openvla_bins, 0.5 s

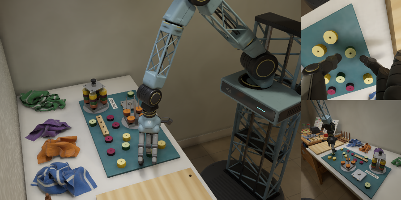R -2 212 1557, 1 84 54, -9 53 -84, 50, tips 0 -38 176, 30 122 159, 0 35 178, -30 124 157. Camera 1104, 0 -84 -55

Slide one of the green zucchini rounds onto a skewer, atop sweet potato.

129 151 144 128 128 128 73 128 132 128 128 127 129 128 124 128 128 128 128
